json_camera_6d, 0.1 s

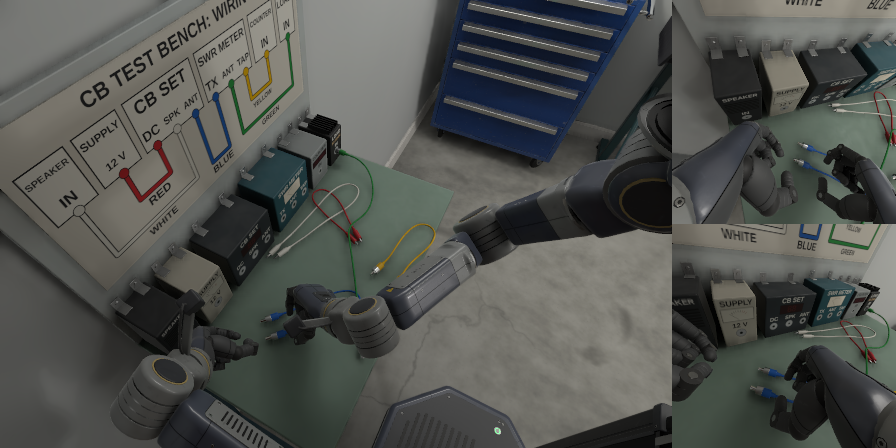R -86 193 738, -44 64 63, -30 -76 58, 13, tips 17 27 107, 17 67 108, 6 44 74, -10 40 66, -22 39 60. L -154 202 665, 65 16 74, 74 10 -67, 11, tips 17 -28 106, 18 -66 108, 6 -43 74, -10 -40 66, -21 -39 60. Base. Camera 1602, -1 -60 -80
{"right": {"position": [-0.086, 0.193, 0.738], "rotation": [-0.848, -0.068, -0.526, -0.296, -0.762, 0.576], "gripper": 0.013, "thumb": [0.017, 0.027, 0.107], "index": [0.017, 0.067, 0.108], "middle": [0.006, 0.044, 0.074], "ring": [-0.010, 0.040, 0.066], "little": [-0.022, 0.039, 0.060]}, "left": {"position": [-0.154, 0.202, 0.665], "rotation": [0.185, -0.981, 0.055, 0.740, 0.102, -0.665], "gripper": 0.011, "thumb": [0.017, -0.028, 0.106], "index": [0.018, -0.066, 0.108], "middle": [0.006, -0.043, 0.074], "ring": [-0.010, -0.040, 0.066], "little": [-0.021, -0.039, 0.060]}, "base": [0.000, 0.000, 0.000]}

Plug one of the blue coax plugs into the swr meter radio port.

{"right": {"position": [-0.093, 0.210, 0.733], "rotation": [-0.843, -0.040, -0.537, -0.324, -0.758, 0.566], "gripper": 0.013, "thumb": [0.017, 0.028, 0.107], "index": [0.017, 0.067, 0.108], "middle": [0.006, 0.044, 0.075], "ring": [-0.010, 0.040, 0.066], "little": [-0.021, 0.039, 0.060]}, "left": {"position": [-0.155, 0.202, 0.664], "rotation": [0.185, -0.981, 0.054, 0.740, 0.102, -0.665], "gripper": 0.012, "thumb": [0.017, -0.028, 0.107], "index": [0.018, -0.066, 0.108], "middle": [0.007, -0.043, 0.075], "ring": [-0.010, -0.040, 0.066], "little": [-0.021, -0.039, 0.060]}, "base": [0.000, 0.000, 0.000]}
